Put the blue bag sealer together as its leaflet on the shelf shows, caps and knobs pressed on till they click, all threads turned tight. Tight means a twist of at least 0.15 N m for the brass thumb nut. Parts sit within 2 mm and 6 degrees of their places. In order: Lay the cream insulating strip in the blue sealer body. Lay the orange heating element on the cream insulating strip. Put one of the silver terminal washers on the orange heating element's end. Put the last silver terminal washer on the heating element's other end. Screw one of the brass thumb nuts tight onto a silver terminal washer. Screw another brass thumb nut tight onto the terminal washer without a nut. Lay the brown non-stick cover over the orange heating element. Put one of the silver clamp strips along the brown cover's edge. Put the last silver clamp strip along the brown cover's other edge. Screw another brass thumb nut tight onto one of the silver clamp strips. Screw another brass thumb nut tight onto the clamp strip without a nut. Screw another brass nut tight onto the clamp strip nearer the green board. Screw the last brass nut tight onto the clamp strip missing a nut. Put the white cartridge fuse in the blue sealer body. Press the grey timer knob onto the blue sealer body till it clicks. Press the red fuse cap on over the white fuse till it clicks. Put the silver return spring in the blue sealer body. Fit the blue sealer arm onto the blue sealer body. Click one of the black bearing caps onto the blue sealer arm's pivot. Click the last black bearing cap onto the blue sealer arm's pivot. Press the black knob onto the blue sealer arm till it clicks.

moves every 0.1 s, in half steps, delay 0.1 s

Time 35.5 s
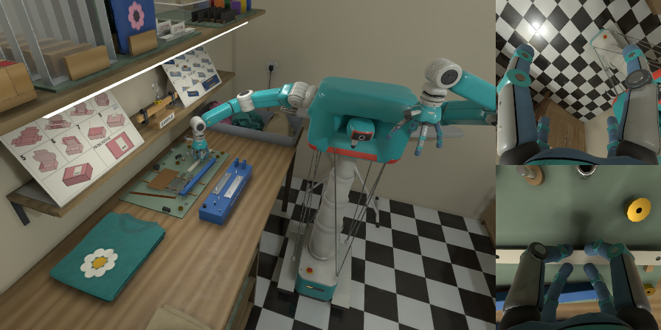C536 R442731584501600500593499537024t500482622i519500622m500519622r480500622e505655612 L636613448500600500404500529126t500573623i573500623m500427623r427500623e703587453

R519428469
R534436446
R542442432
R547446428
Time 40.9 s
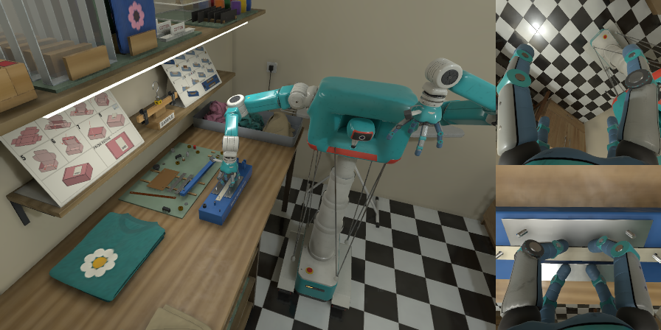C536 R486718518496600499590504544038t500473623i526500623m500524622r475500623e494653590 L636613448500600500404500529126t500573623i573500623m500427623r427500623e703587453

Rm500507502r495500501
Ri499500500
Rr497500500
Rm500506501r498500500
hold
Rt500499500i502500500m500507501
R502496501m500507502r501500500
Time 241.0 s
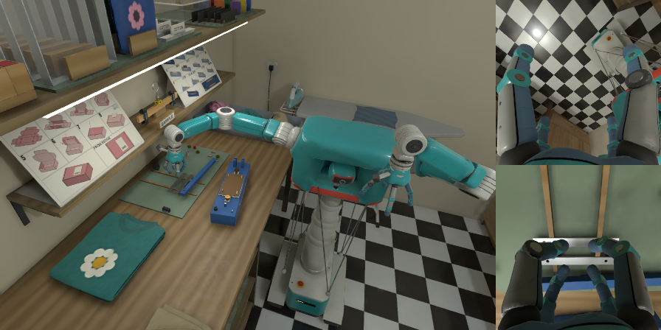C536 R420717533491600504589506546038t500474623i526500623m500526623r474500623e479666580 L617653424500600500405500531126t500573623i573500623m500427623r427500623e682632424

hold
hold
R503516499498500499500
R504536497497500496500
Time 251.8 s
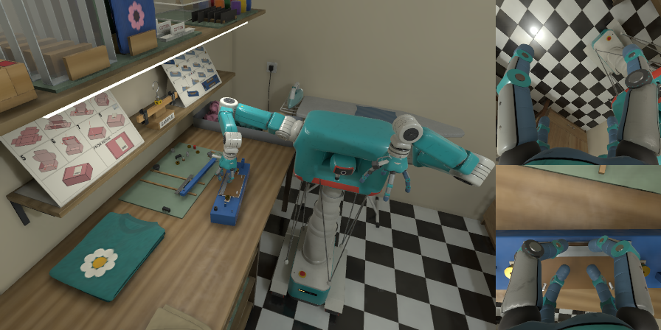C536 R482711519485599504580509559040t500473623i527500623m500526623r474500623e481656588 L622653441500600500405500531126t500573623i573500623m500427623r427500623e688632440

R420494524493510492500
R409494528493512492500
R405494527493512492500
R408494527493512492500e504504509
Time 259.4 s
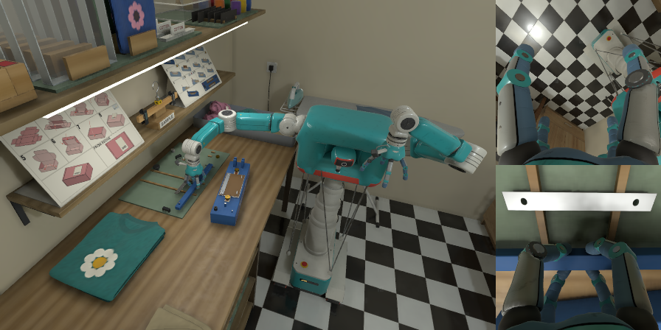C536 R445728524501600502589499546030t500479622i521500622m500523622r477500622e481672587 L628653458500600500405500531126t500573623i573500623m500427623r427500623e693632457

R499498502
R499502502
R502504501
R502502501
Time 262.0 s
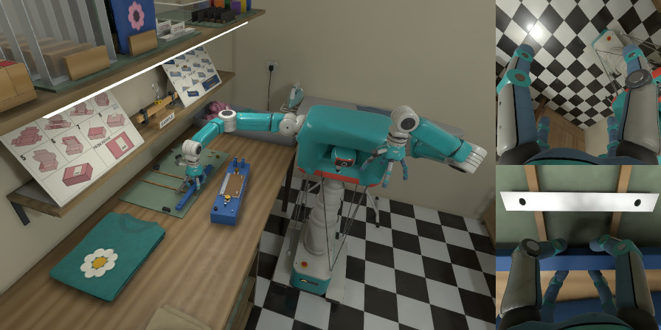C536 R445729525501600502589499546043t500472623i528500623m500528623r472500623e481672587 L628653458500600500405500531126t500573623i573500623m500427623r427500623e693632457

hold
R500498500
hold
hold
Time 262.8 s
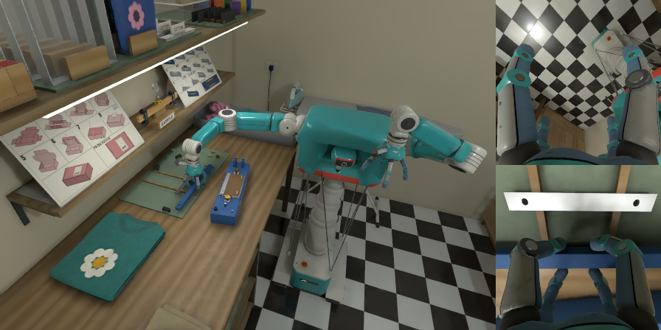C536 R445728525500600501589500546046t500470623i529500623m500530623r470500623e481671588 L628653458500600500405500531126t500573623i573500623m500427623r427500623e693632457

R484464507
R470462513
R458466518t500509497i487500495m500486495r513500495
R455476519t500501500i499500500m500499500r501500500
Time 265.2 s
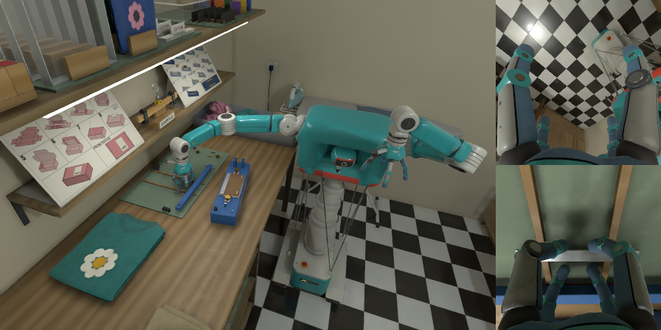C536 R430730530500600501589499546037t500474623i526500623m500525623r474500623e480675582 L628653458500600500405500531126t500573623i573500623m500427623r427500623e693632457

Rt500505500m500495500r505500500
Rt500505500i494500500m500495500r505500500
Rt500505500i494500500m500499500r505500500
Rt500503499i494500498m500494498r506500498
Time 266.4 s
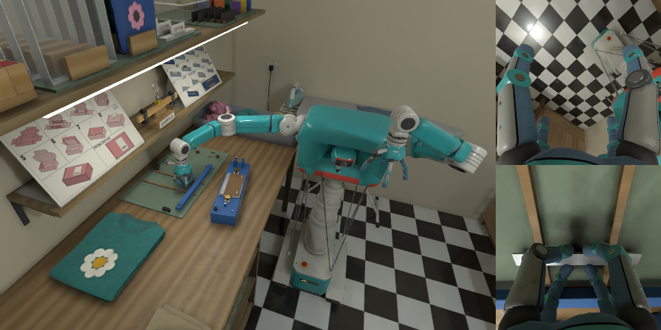C536 R430732530500600501589499546022t500483622i517500622m500518622r482500622e480675582 L628653458500600500405500531126t500573623i573500623m500427623r427500623e693632457

R506452501
R517430498
R549434490
R580450483e506460538
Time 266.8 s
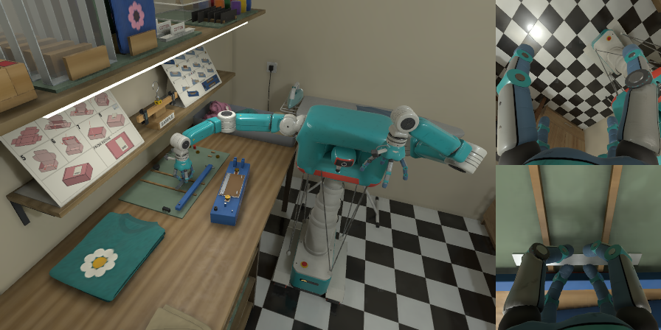C536 R432723530500600501589499546022t500483622i517500622m500518622r482500622e480670583 L628653458500600500405500531126t500573623i573500623m500427623r427500623e693632457

R596458480e507460533
R600460480498500499500e509456530
R600462480
R603466479499498497500
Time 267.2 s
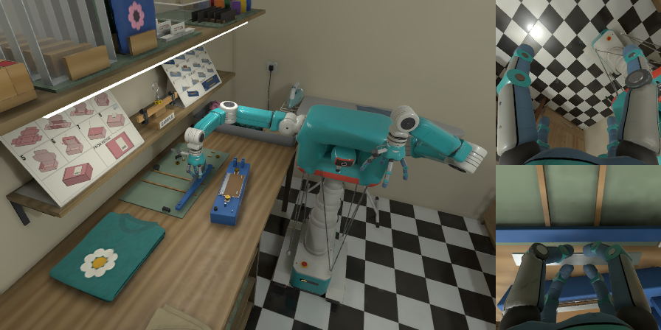C536 R449714526500600502589500546022t500483622i517500622m500518622r482500622e482660591 L628653458500600500405500531126t500573623i573500623m500427623r427500623e693632457

R604474477499494497500
R604486477498490499500
R603492479498488499500
R603494479499486497500
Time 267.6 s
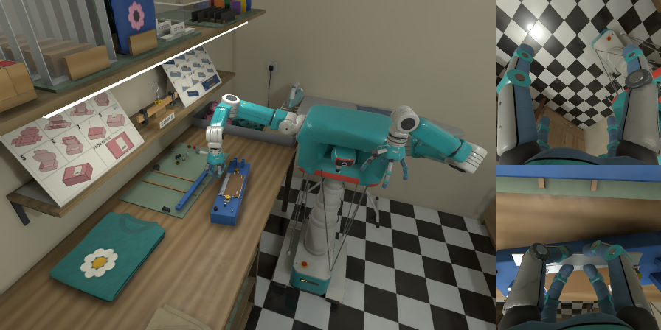C536 R475709521500600501587500550022t500483622i517500622m500518622r482500622e483654592 L628653458500600500405500531126t500573623i573500623m500427623r427500623e693632457

R593496481499486497500
R580498483501488498500
R559498489501492498500
R538498494
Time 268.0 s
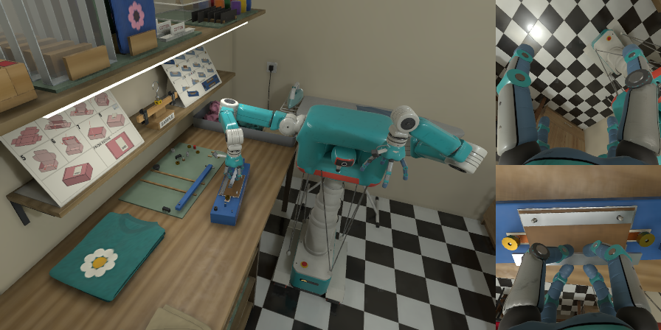C536 R495708517500600502582499558022t500483622i517500622m500518622r482500622e481658587 L628653458500600500405500531126t500573623i573500623m500427623r427500623e693632457

R517498498498498499500i475501484m499473484r525501485
hold
R500498500
Ri475501484m499473484r526501485
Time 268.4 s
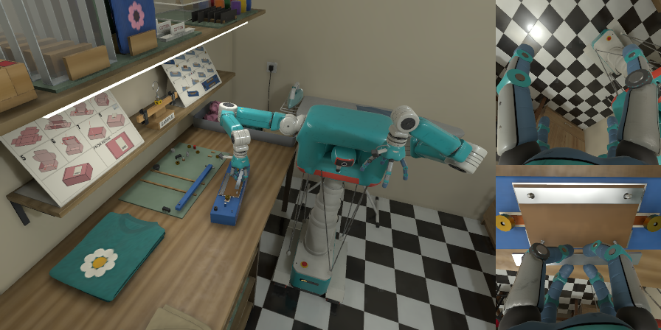C536 R500708516501600501580499560022t500483622i517500622m500518622r482500622e481661585 L628653458500600500405500531126t500573623i573500623m500427623r427500623e693632457

R501500503i475501484m499473484r526501485
R500510504502500501500i475501484m499473484r525501485
R497522505i475501484m499473484r525501485
R498524504i475501484m499473484r525501485
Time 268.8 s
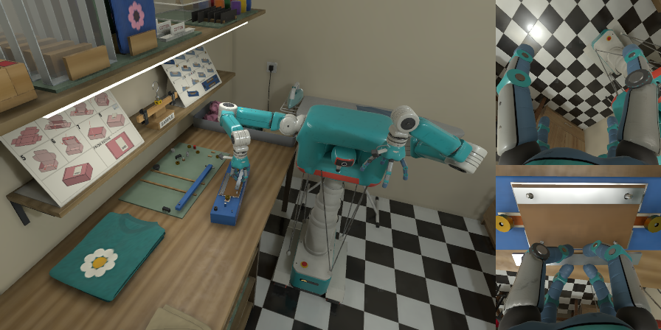C536 R500709516500600501580499560022t500483622i517500622m500518622r482500622e481661585 L628653458500600500405500531126t500573623i573500623m500427623r427500623e693632457

R501518503i475501484m499473484r525501485
R501508503i475501484m499473484r525501485
Ri475501484m499473484r525501485
Ri475502484m499473484r525502485
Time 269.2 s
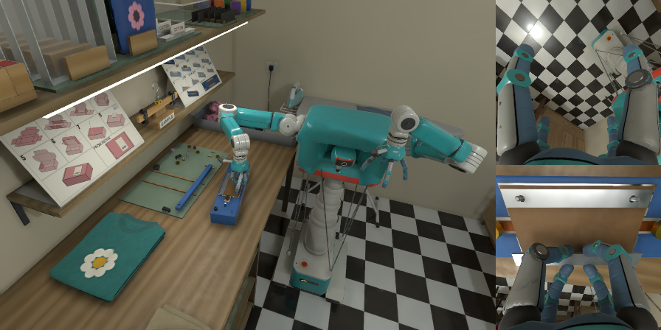C536 R499714516500600502580499560022t500483622i517500622m500518622r482500622e481663585 L628653458500600500405500531126t500573623i573500623m500427623r427500623e693632457

Ri475502484m499473484r525502485
Ri475502484m499473484r525502485
R500500500i475502484m499473484r525502485
R500504500501500498500i475502484m499473484r525502485
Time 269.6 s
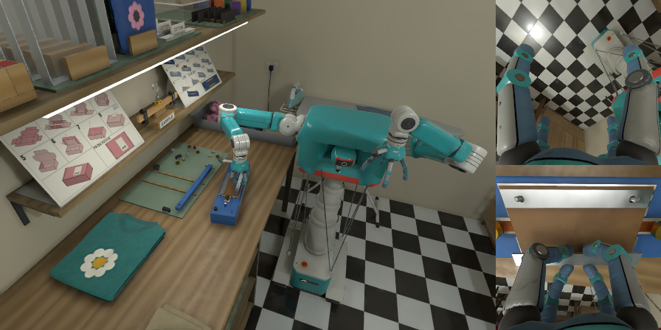C536 R499714516500600502580499560022t500483622i517500622m500518622r482500622e481663586 L628653458500600500405500531126t500573623i573500623m500427623r427500623e693632457

R502508501i475502484m499473484r525502485
R502508501i475502484m499473484r525502485
R501508503i475502484m499473484r525502485
R499508502i475502484m499473484r525502485
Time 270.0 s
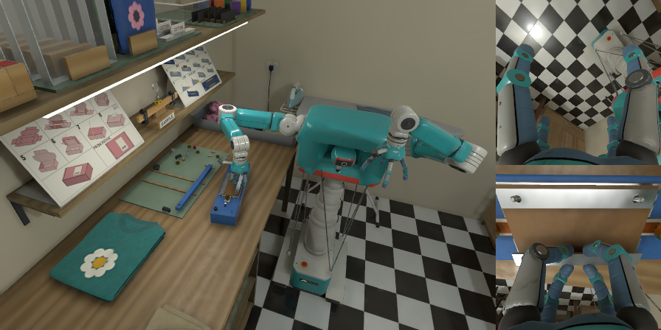C536 R499716516501600502580498560022t500483622i517500622m500518622r482500622e481664585 L628653458500600500405500531126t500573623i573500623m500427623r427500623e693632457

R500508500i475502484m499473484r525502485
R502506501i475502484m499473484r525502485
R502506501i475502484m499473484r525502485
R502498501i475502485m498473484r525502485
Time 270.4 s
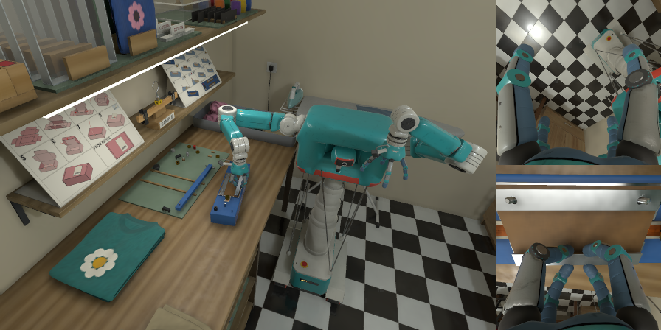C536 R499718516501600502580498560022t500483622i517500622m500518622r482500622e480665585 L628653458500600500405500531126t500573623i573500623m500427623r427500623e693632457

Ri475502485m498473484r525502485
R499498502i475502485m498473484r525502485
Ri475502485m498473484r525502485
Ri475502485m498473484r525502485
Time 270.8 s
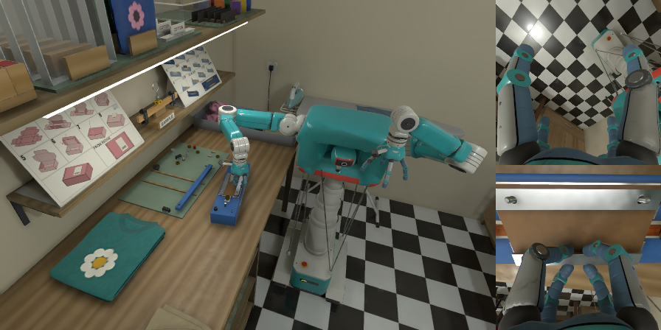C536 R499718516501600502580498560022t500483622i517500622m500518622r482500622e480665585 L628653458500600500405500531126t500573623i573500623m500427623r427500623e693632457

Ri475502485m498473484r525502485
Rt500508496i486501493m499485493r514501493
Rt500499500i499500500m500499500r501500500
Rt500499500i501500500m500501500r499500500
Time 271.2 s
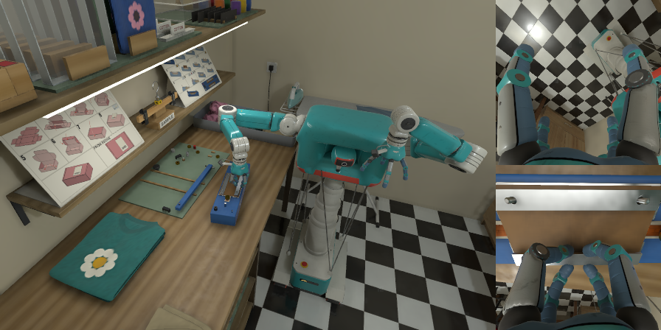C536 R499718516501600502580498560022t500483622i517500622m500519622r482500622e480665585 L628653458500600500405500531126t500573623i573500623m500427623r427500623e693632457

Rt500498500i502500500m500502500r498500500
Rr498500500
Ri501500500
Rt500499500m500501500r499500500
Ri501500500
Rm500501499
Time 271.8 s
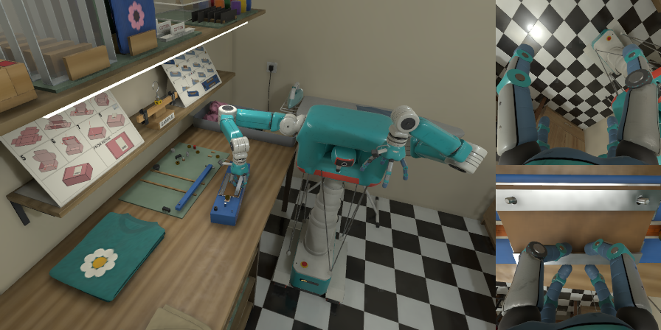C536 R499718516501600502580498560029t500479622i520500623m500522623r479500622e480665585 L628653458500600500405500531126t500573623i573500623m500427623r427500623e693632457

hold
hold
hold
R502492501t500498499i503500499m500501500r497500499
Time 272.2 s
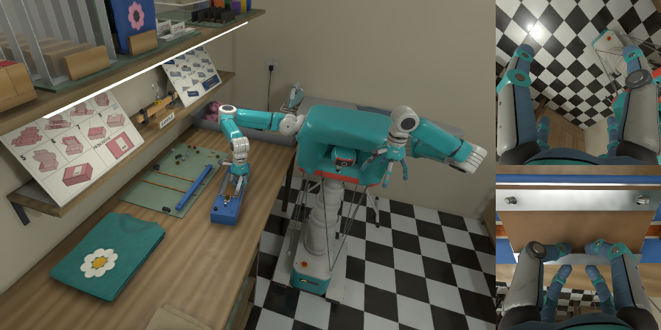C536 R499718516501600502580498560030t500479622i520500623m500523622r478500622e480665585 L628653458500600500405500531126t500573623i573500623m500427623r427500623e693632457

R502484501
R500474500t500498500i504500500r498500500
R495470504500496500500t500497502i503500501m500502501r497500501
R479470518500480500500t500503500i492500498m500492498r507500499
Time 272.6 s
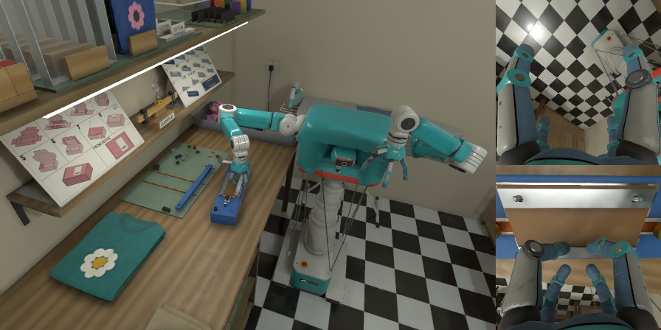C536 R499714516501600502580498560033t500477622i523500622m500524622r476500622e481664585 L628653458500600500405500531126t500573623i573500623m500427623r427500623e693632457

R464472533500464500500t500500501i500500501m500500501r501500501
R461480533500460500500t500508497i489500496m500489496r511500496e514456540
R466490529499460502500t500498501i504500502m500503502r498500502e506512535
R466498529500462500500m500504501r497500501e499552534
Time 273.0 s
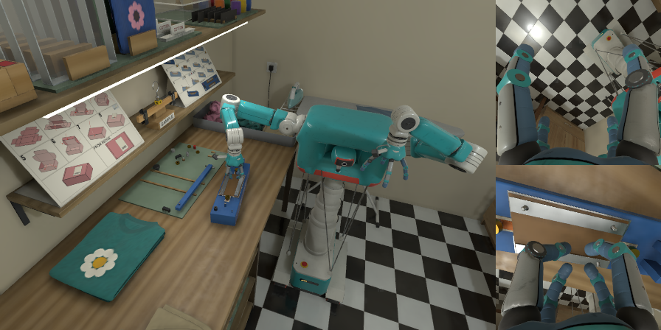C536 R492709522501600502562498578024t500480621i518500621m500518621r481500621e483653592 L628653458500600500405500531126t500573623i573500623m500427623r427500623e693632457

R465500531500464500500m500506502
R456498538500456500500r497500501
R439496553500438500500i501500500e509548546
R426498564500422500500e515534552
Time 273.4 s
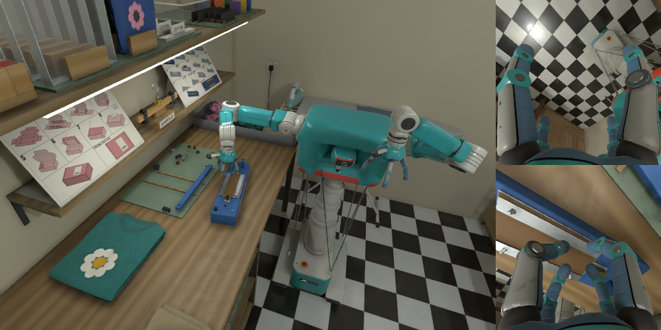C536 R485710528501600502539498592033t500476623i523500623m500523623r477500623e484665599 L628653458500600500405500531126t500573623i573500623m500427623r427500623e693632457

R421498568499416502500e518514551
R422496567499416502500e518500546
R423494565499416502500e515498536
R427498562501420503500e511496529
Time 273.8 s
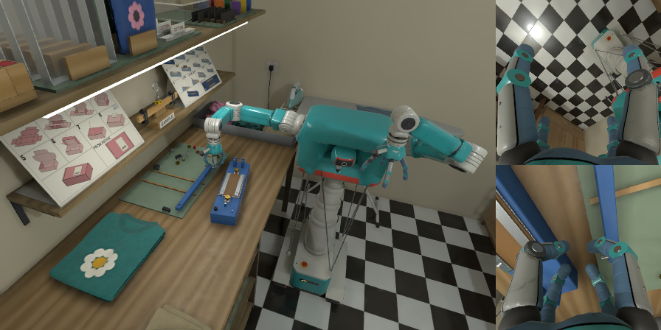C536 R466709543500600501472499596034t500476623i524500623m500523623r476500623e488669610 L628653458500600500405500531126t500573623i573500623m500427623r427500623e693632457

R436498554502430501500e511488522 Le500502500
R450496541502444501500e507490513
R467498527500462500500e503498506
R481498517500478500500
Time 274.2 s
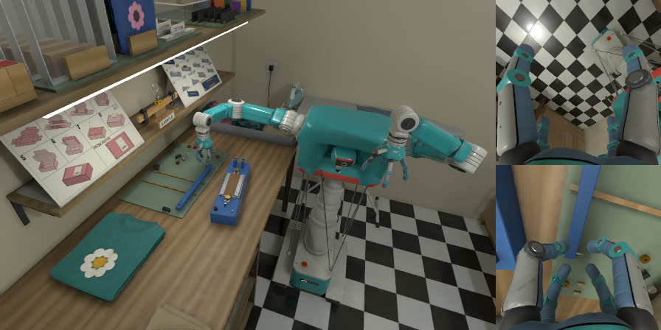C536 R453709554500600500431499573034t500476623i524500623m500523623r476500623e490668615 L628653458500600500405500531126t500573623i573500623m500427623r427500623e693632457

hold
R499498502
hold
hold
R502498501500498500500 B497500500
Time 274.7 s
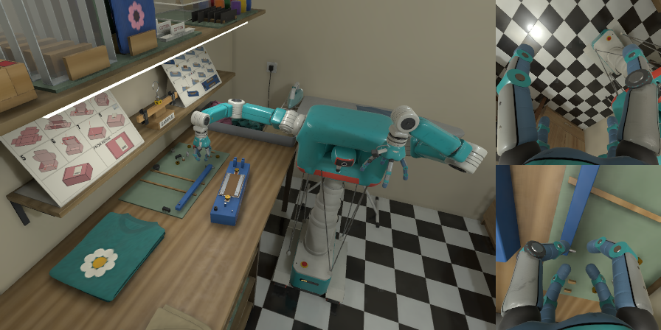C536 R451709555500600500427499568034t500476623i524500623m500523623r476500623e490668616 L628653458500600500405500531126t500573623i573500623m500427623r427500623e693632457

B487500500
B473500499
B460500498
B451500496
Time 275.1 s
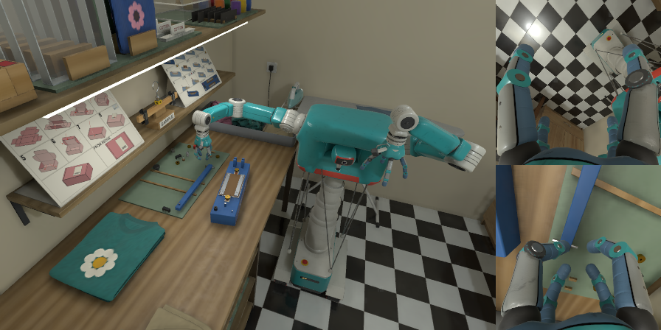C536 R453710560500600501426499567034t500476623i524500623m500523623r476500623e492668621 L630654463500600501405500531126t500573623i573500623m500427623r427500623e695632463

R501496503 B445501495
B444501495
B447500496
B455500497
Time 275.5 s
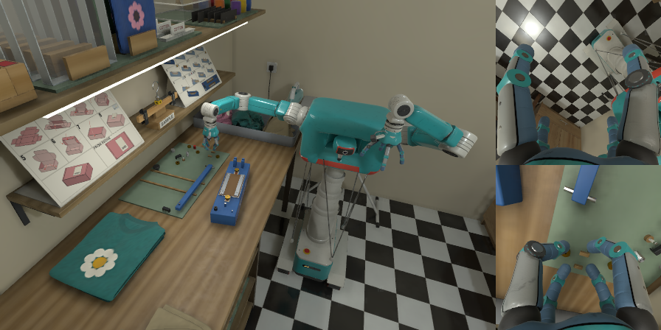C536 R460709584500600501426499568034t500476623i524500623m500523623r476500623e499668644 L636653486500600500405500531126t500573623i573500623m500427623r427500623e702632485

B466500496
B481500497
hold
hold
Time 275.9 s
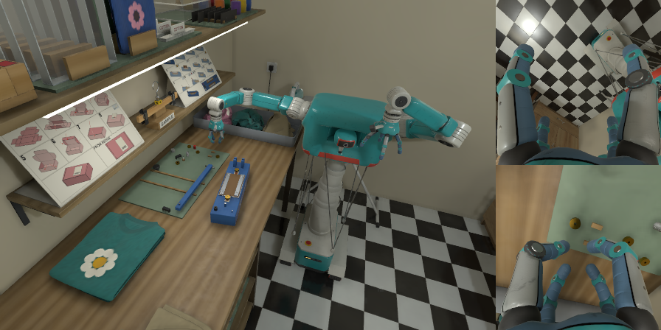C536 R465709599500600500427500568034t500476623i524500623m500523623r476500623e504668659 L641653501500600500405500532126t500573623i573500623m500427623r427500623e706632499

hold
hold
hold
hold
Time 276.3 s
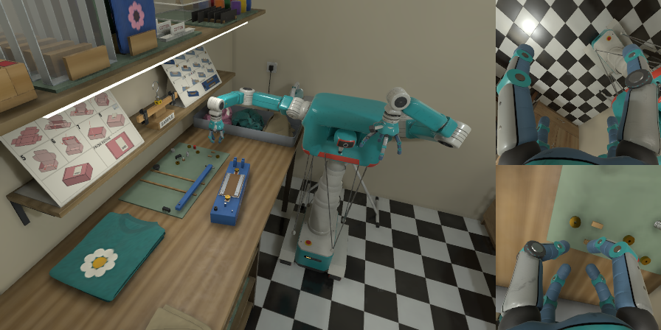C536 R465709600500600500427499568034t500476623i524500623m500523623r476500623e504668659 L640653500500600500405500532126t500573623i573500623m500427623r427500623e706632499

hold
hold
hold
R503516495
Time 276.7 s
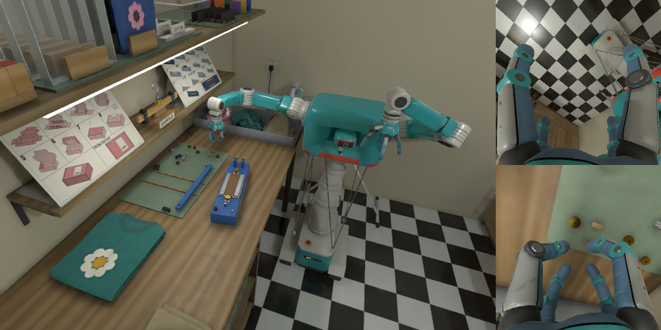C536 R465709599500600501427499568034t500476623i524500623m500523623r476500623e504668659 L640653500500600500405500532126t500573623i573500623m500427623r427500623e706632499

R505538487
R505556482
R506568481
R506566485
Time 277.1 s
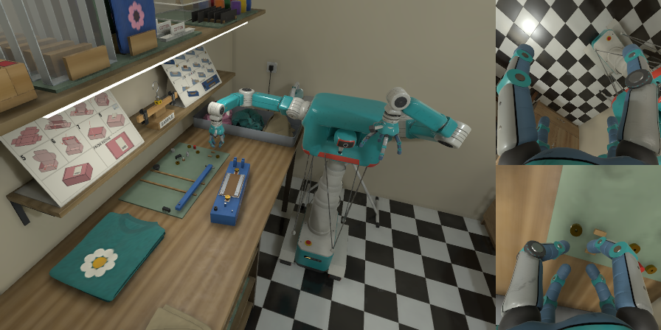C536 R466717597500600501427499568034t500476623i524500623m500523623r476500623e504669658 L640653500500600500405500532126t500573623i573500623m500427623r427500623e706632499

R504556493497498501500
R502538501
R501524503500500500500
R500510500
